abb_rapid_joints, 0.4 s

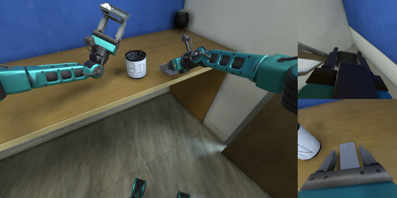R joints 85 0 -112 39 -50 19 -30, 702 76 26, 55 61 -57, 74 -67 0, 72. L joints 66 53 -87 78 -93 -59 -38, 641 299 223, 72 -23 65, -2 94 35, 59. Torso joints 45. Camera 119 21 371, 68 19 -71, 26 -96 0
T_ROB_R: MoveAbsJ [85.1,0.2,-112.0,39.3,-50.3,19.1,-29.8], vmax, fine, tool0;
T_ROB_R: g_MoveTo 71.9;
T_ROB_L: MoveAbsJ [66.2,52.8,-86.6,78.5,-92.9,-59.2,-38.0], vmax, fine, tool0;
T_ROB_L: g_MoveTo 58.5;
Set_torso [44.5];

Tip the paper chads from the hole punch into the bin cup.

T_ROB_R: MoveAbsJ [97.1,6.1,-121.2,54.6,-48.3,15.6,-19.7], vmax, fine, tool0;
T_ROB_R: g_MoveTo 94.0;
T_ROB_L: MoveAbsJ [66.5,53.9,-89.1,76.6,-98.4,-58.0,-39.7], vmax, fine, tool0;
T_ROB_L: g_MoveTo 49.1;
Set_torso [46.2];
